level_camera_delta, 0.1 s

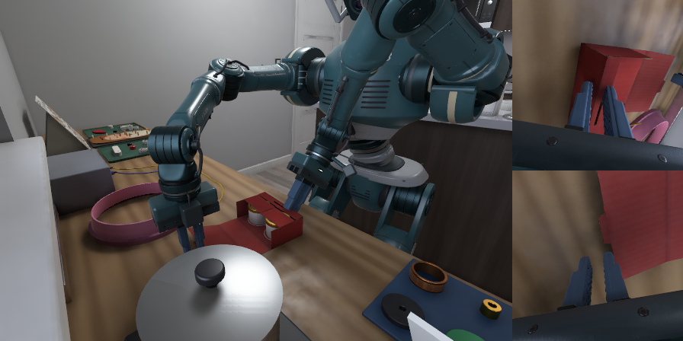R -129 320 398, 4 100 2, 84 -4 54, 15. L 78 310 531, -49 81 -32, -68 -59 -44, 15. Base. Camera 1147, -1 38 93, 100 3 0

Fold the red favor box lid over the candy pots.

R493525496500500500500 L500502500500500499499 B500500500
